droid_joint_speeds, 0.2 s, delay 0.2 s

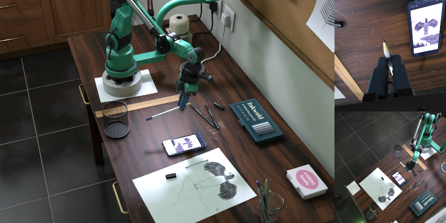R joints -28 19 122 -11 96 121, 294 120 110, -1 -22 -98, 100 -6 0, 6. Camera 1250 -278 998, -70 26 -66, 34 94 0

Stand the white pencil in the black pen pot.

[0.94, -0.87, -0.98, 0.92, -0.29, -0.69, 1.00]
